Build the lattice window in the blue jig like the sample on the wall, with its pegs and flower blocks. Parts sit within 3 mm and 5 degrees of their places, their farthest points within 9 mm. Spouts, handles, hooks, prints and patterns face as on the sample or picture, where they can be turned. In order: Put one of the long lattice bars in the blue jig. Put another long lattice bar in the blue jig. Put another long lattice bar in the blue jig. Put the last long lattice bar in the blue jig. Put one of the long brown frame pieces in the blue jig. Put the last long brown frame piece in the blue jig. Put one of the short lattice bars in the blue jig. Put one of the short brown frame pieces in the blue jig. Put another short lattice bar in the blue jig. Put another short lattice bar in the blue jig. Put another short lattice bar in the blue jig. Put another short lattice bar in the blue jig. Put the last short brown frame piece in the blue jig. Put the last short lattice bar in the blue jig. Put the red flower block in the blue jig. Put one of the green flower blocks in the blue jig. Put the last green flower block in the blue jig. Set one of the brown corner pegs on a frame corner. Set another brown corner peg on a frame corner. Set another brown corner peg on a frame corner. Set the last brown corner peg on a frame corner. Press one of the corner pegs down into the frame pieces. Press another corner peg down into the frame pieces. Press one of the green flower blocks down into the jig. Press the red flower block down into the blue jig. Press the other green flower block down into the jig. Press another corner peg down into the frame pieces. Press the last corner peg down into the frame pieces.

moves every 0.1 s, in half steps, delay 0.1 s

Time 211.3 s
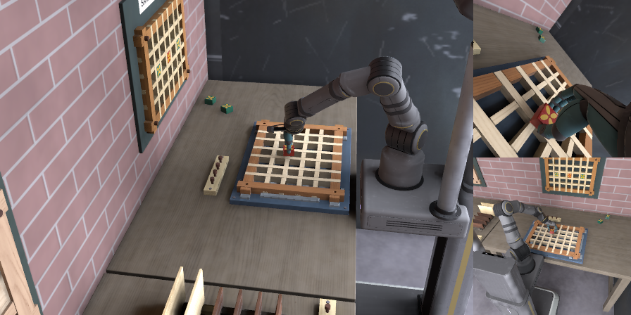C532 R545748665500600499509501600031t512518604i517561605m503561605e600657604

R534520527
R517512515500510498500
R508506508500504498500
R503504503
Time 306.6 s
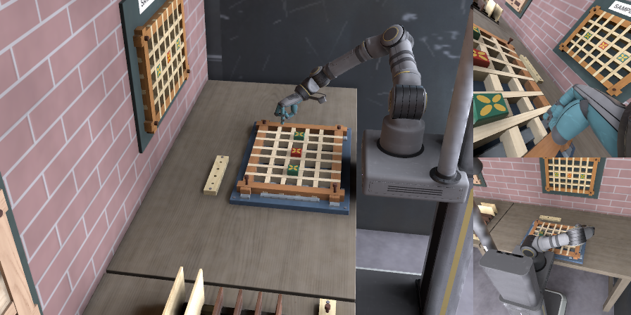C532 R544750707474594480412468465000t518537567i515538604m505537563e636669704

R579510425499472498500i499502501
R553512447498480500500
R528512472i499503501
R512512486
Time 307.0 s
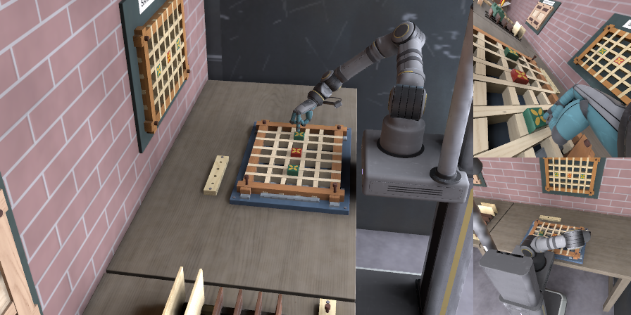C532 R554751698477594476417468455000t518537567i515539604m505537563e642667702

R505514495
R502516499i500501500
R502518500
R502522500i500501500
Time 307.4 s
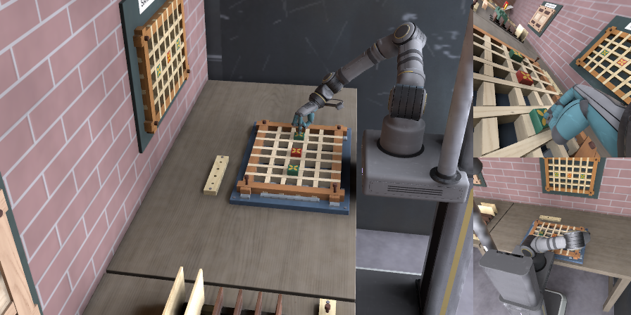C532 R555752697477594476418468454000t518537567i514540605m505537563e643668702

R502524500i500502501
R502526500
R501526502
R500524500i500499500
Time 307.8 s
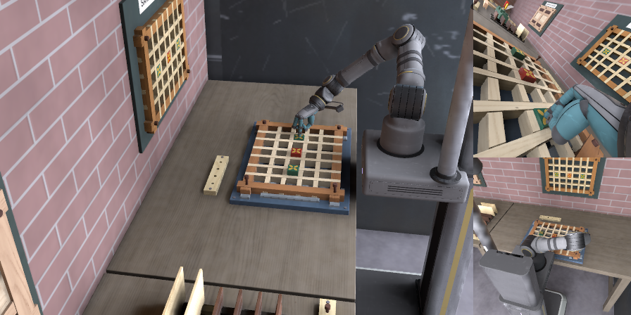C532 R555756697477594476418468454000t518537567i514542605m505537563e642670703

R500522500
Ri500498499
R500522500
Ri500497499
Ri500499500
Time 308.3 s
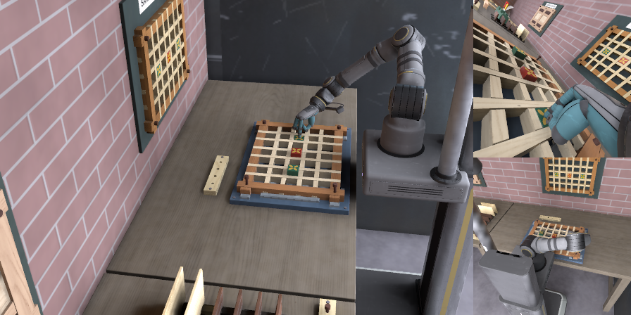C532 R556756697476594475418467454000t518537567i514543605m505537563e643671703

hold
Ri501496499
Ri501495498
R496518499
R496504499i501494498
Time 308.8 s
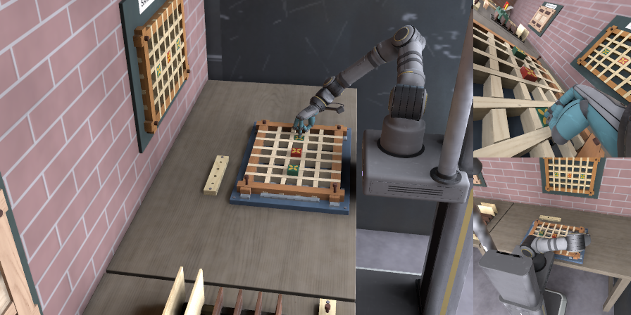C532 R556756697476594475418467454000t518537567i514543605m505537563e643671703

R498488500i500495498
R497472497500498498500i501494498
R496458491500496498500i501495498
R491462469500490498500i500501500
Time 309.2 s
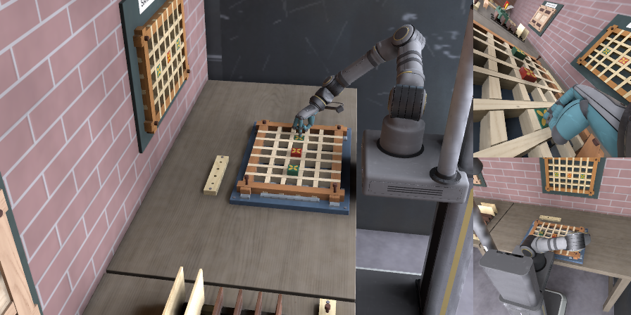C532 R555755697477594475418468453000t518537567i515538604m505537563e643669703

R486478443500480500500i499503501
R477490412500470500500
R474498392500462500500
R472506384500458500500
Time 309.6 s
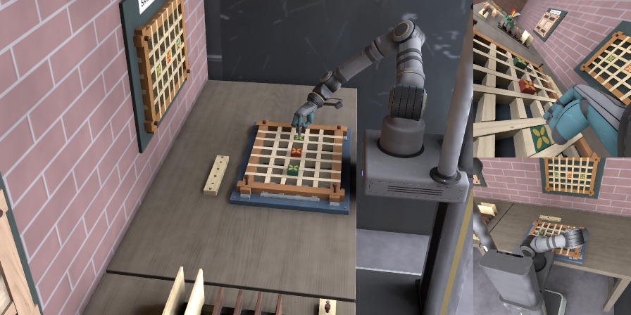C532 R554750690479594474422468446000t518537567i515540604m505537563e640666701

R473512388500460500500
R479514412500468500500
R486512443500480500500
R493510469
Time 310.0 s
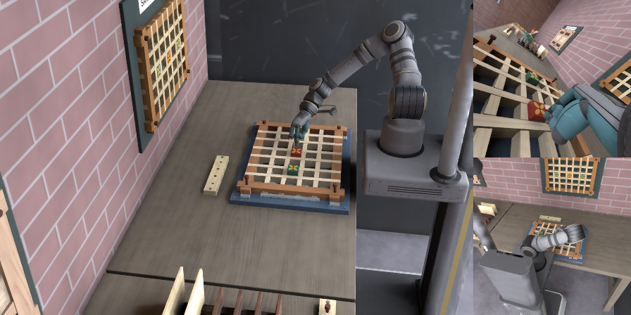C532 R550751671486594470436468430000t518537567i514540604m505537563e631666702

R497510487
R499512496
R500516500
R501520502i500501500
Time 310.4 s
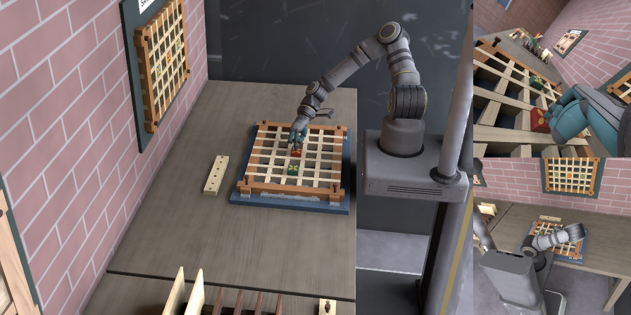C532 R549752668487594470438468428000t518537567i514540604m505537563e630667703

R501524502
R501524502i500501500
R501524502i500502501
R501524502i500498500
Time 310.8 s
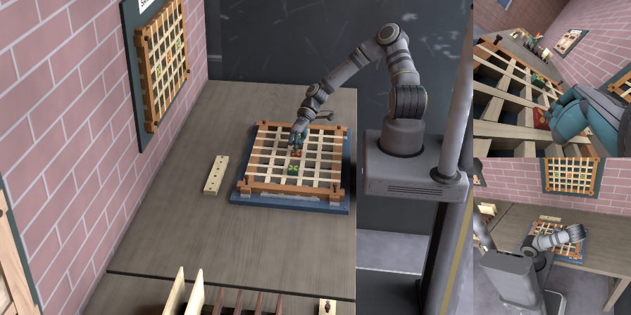C532 R549754668487594469438468428000t518537567i514542605m505537563e629669704

R501524502
R500524500
R500524502i500498499
hold
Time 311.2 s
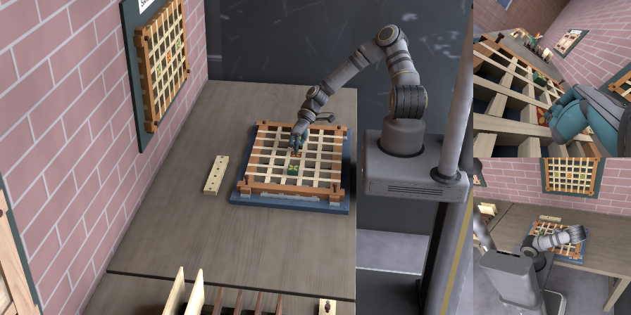C532 R550756669486594469438467428000t518537567i514541605m505537563e629670704

Ri500497499
hold
Ri500498499
Ri501496498
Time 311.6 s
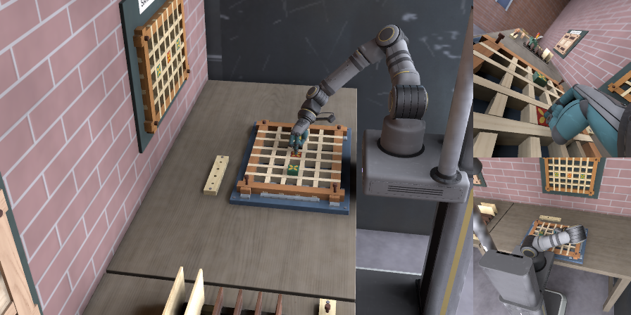C532 R550756669486594469438467428000t518537567i514542605m505537563e629671704

hold
R498520500i501493498
R498506500i501495499
R498486500i501495498
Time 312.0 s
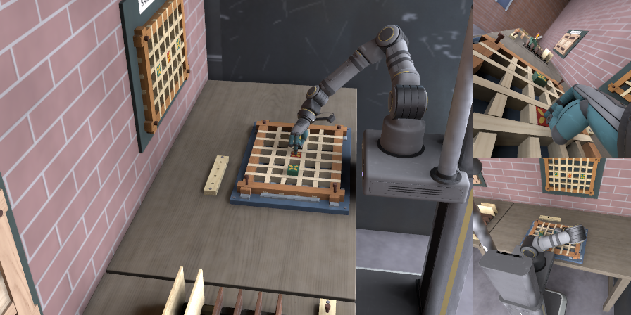C532 R550756669486594469438467428000t518537567i514542605m505537563e629670704

R499458498502498499500i501495498
R497430489500496498500
R493422469500488500500
R488432443500480500500i500501500
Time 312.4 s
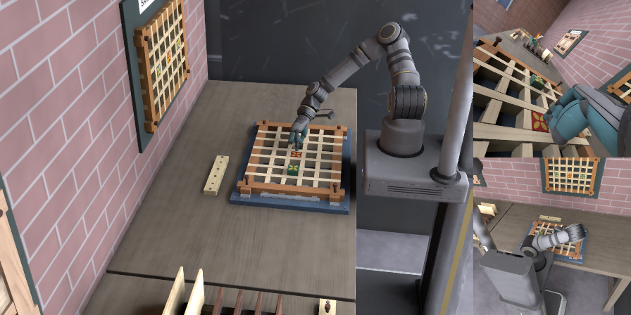C532 R549749668487594470439468427000t518536568i515536603m505537563e630664701

R481456411500470500500e455470480
R477478389500462500500e432486485
R477498381500458500500
R477514387498460500500
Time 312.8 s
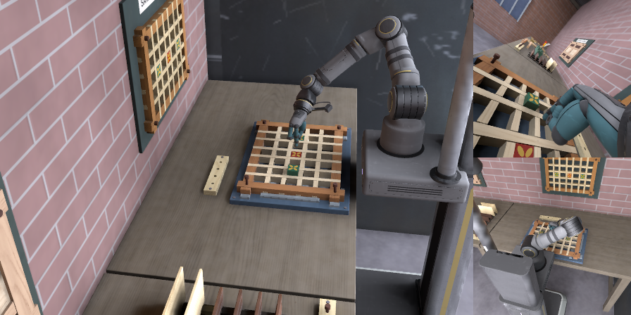C532 R547742654492594468451469418000t518536568i515536603m505537563e622661698

R483532413498470500500
R488546443500480500500
R495546470
R497536487
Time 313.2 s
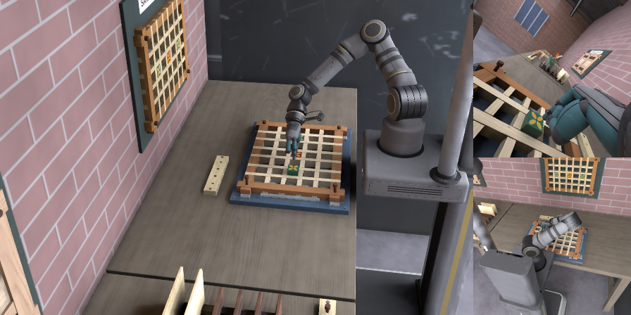C532 R545746642498594467465468412000t518536568i515536603m505537563e613664698

R499522496
hold
hold
hold
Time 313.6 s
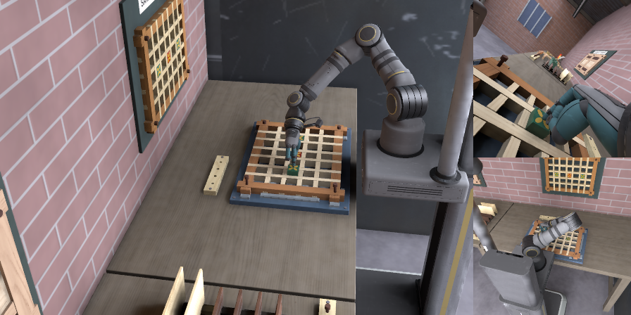C532 R544750640498594467466469411000t518536568i515536603m505537563e610667699

hold
R501504502498498501500
hold
R501506502
R501508502498500501500
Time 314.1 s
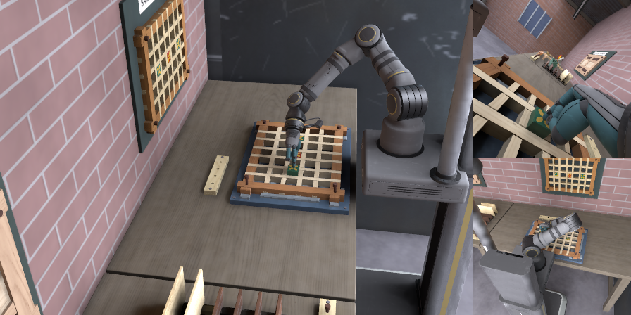C532 R544751640498594466467467411000t518536568i515536603m505537563e610668699

R501512502
R500514502
R500518500t500501500i499502501
R500522500
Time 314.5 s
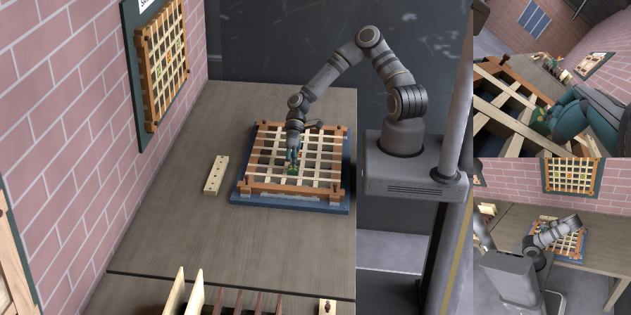C532 R545752640497594465467466412000t518536568i515536603m505537563e610669700

R500522500i499503501
R500522500i499504501
R500522500i499504501
R500522500
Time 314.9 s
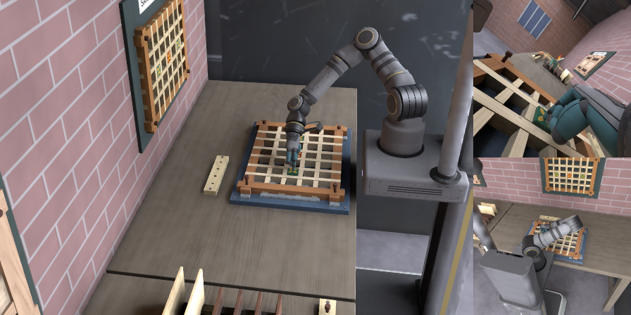C532 R545755640497594465467466412000t518537568i515538604m505537563e609671701

R500522500i499504501
R498522500i499505502
R498520500
R498520500
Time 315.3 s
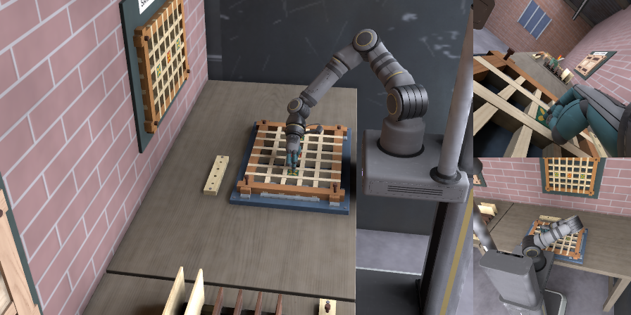C532 R545756640497594465467466412000t518537568i515538604m505537563e609672701

Ri499505502
Ri499506502
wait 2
R499502498
R497482497i499506502
R495454497
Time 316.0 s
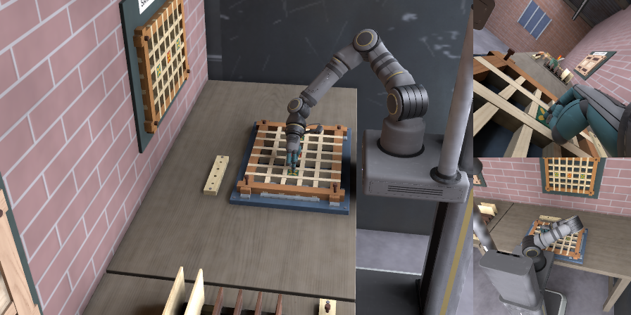C532 R545756641497594465467466412000t518537568i514540605m505537563e609672701

R489426493i499502500
R470412488i500497499
R446416476i501496499
R414436464
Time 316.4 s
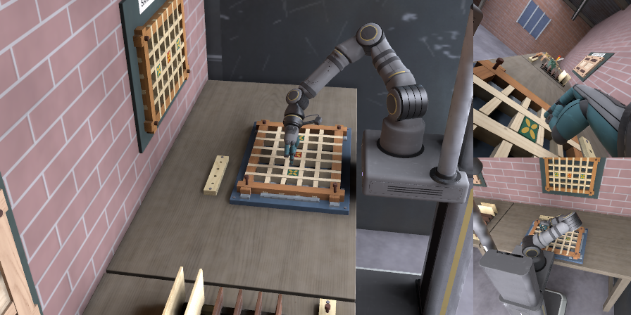C532 R541743639497594466467467412000t518537568i514540605m505537563e610665698

R392460454500500500500
R375482448
R369494446502502500500
R373508447
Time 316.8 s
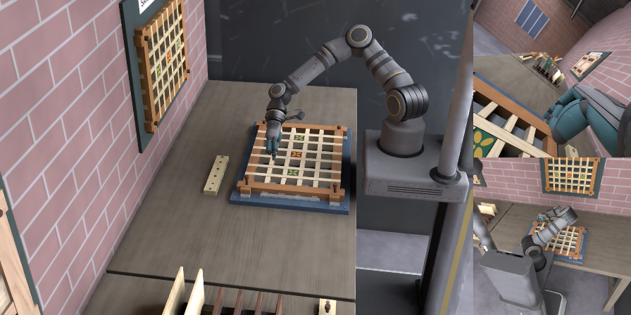C532 R523738631498594466467467411000t518537568i515541605m505537563e596667691

R386518453502502500500
R414536464
R442548477
R468546488
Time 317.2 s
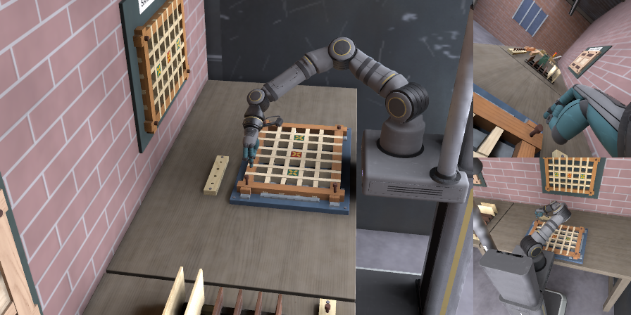C532 R508742625498594466467468411000t518537568i515541605m505537563e583675683

R486536497
R496522499
hold
hold
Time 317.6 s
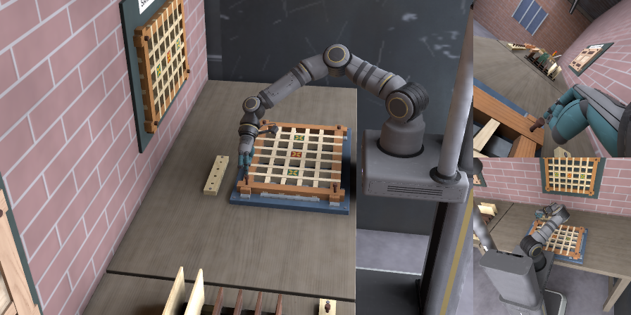C532 R506746624498594467467468411000t518537568i515541605m505537563e581678683

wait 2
R500502502
R501510504
R500516508
R502522507498500500500
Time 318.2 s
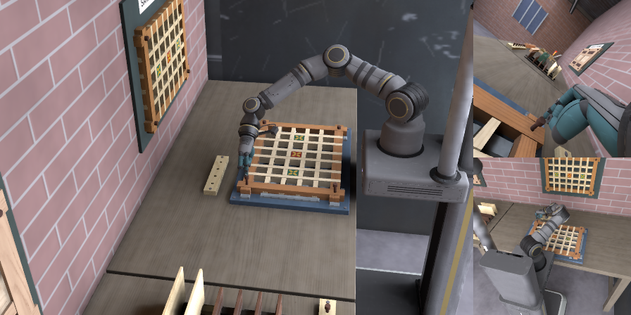C532 R506747624497594467467468411000t518537568i515541605m505537563e581679683

R501522504
R501524502i500499500
R501524502i500497499
R501526502
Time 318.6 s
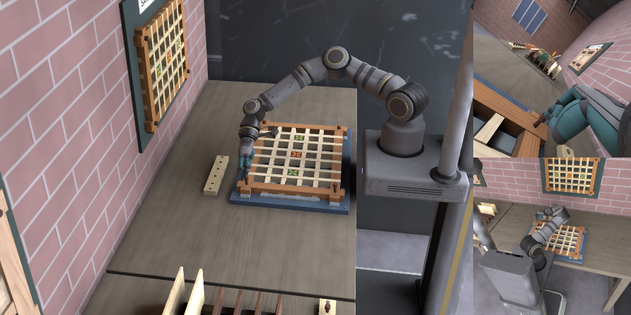C532 R506749625497594465466467412000t518537568i514544606m505537563e581680683

R501526502
R501526502
R501526502i501494498
R500524502i501493498
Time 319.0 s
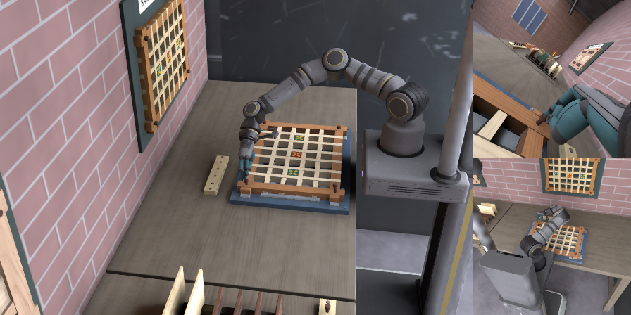C532 R506751625497594465467466412000t518537568i514545606m505537563e581681683

R500526502
R500526500i501491497
R502526500i501491497
R501526502
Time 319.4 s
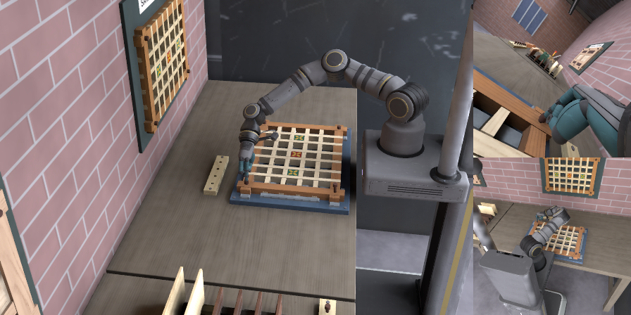C532 R506753625497594465466466412000t518537568i514542605m505537563e580683683

R501524502
R501528502
R501530502
R501532502
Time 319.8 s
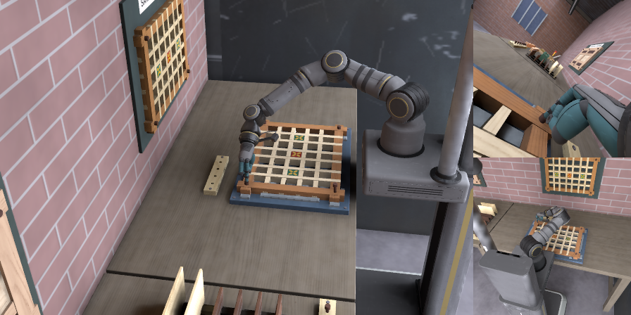C532 R506753625497594465467466412000t518537568i514541605m505537563e580683684

Ri501492497
hold
R500534500
hold
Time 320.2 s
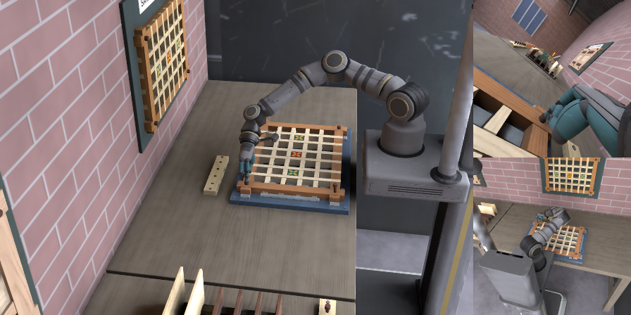C532 R506753625497593464467465412000t518537568i514542605m505537563e580684684

hold
R498496500
R500486500i502491497
R502460499
R509436498502498500500i501493497
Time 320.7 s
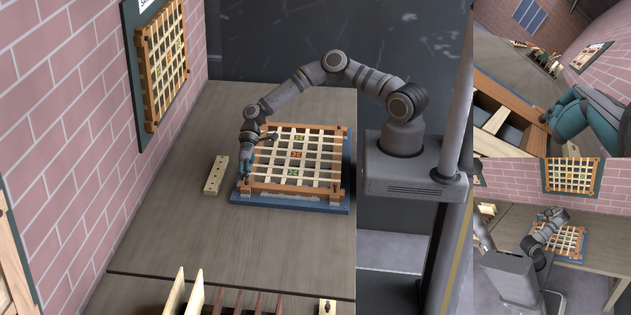C532 R506752625498594466466467412000t518537568i516536603m505537563e581682684

R524422494502492500500i499502501
R546426491500486500500i499504501
R574446484500478498500
R600468478500470498500i499503501
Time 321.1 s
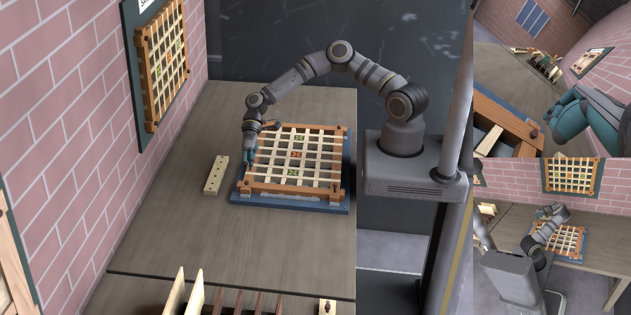C532 R512740624499594466472467410000t518537568i515538604m505537563e585673685

R620486475500464498500i499504501
R631496473500460498500
R635498472500458498500i500501500
R635500472500458498500i500501501
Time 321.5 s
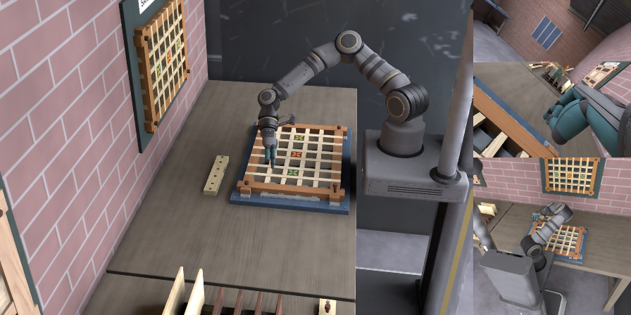C532 R532738620506594467490468406000t518537568i515539604m505537563e592667688

R637500473500458498500
R637502473500458498500
R637502473500458498500
R633502472500460498500
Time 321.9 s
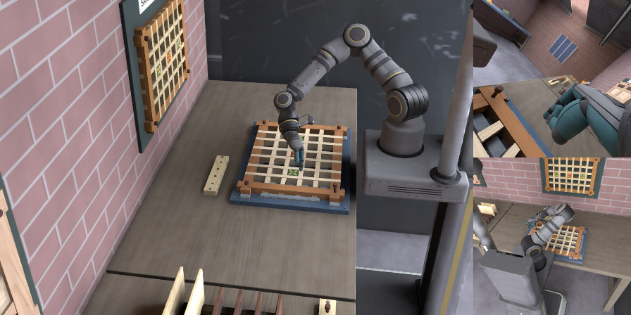C532 R551738616513594470508469405000t518537568i515540604m505537563e597663689

R622510475500462498500
R606520479500468498500
R580534485500476498500
R552544490500484500500
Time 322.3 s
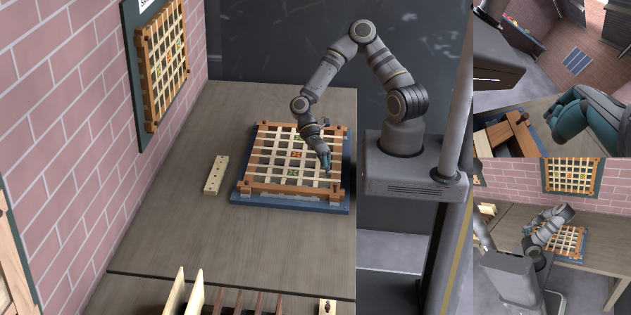C532 R570740613519594473526469409000t518537568i515540604m505537563e601660689

R528542495
R513534497
R504520499500498500500
hold
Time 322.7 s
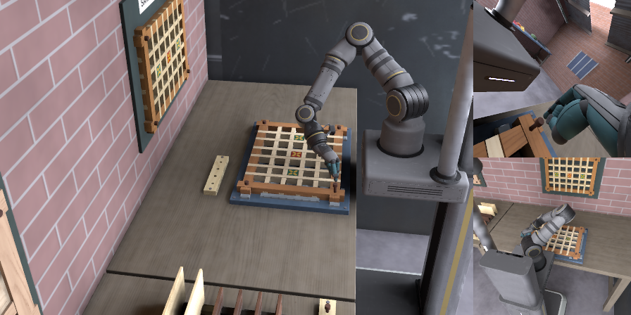C532 R575746612520594474531469410000t518537568i515540604m505537563e598663690

hold
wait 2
R500506502498500500500
R497514505496500501500
R497522505
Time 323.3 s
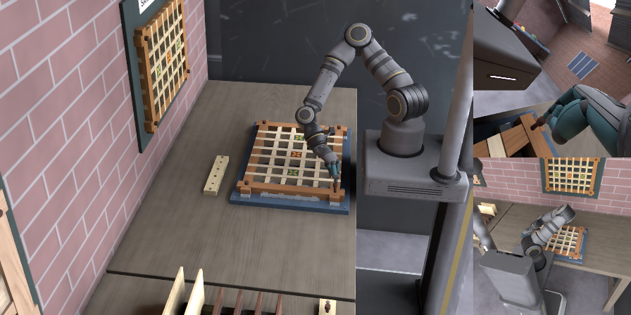C532 R575747612520594474531468410000t518537568i515540604m505537563e598664690

R497524505
R499524504
R498524501i499500500
R500520502i500495499
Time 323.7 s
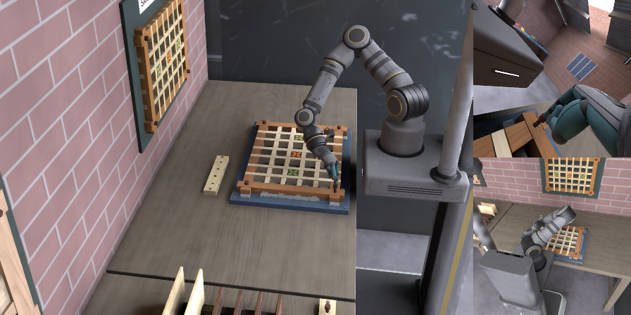C532 R575749612520594472532467411000t518537568i514545606m505537563e597666691

R498518501
R498520501
R498520501i501491497
R498520501
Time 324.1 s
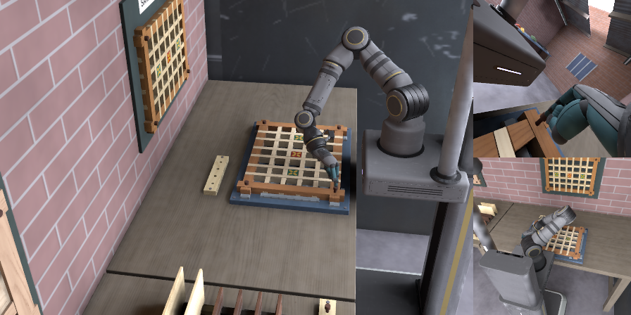C532 R575750612521594472532466411000t518537568i514546606m505537563e596667691

R498522501i502490497
R498524501
Ri502489496
R498520501
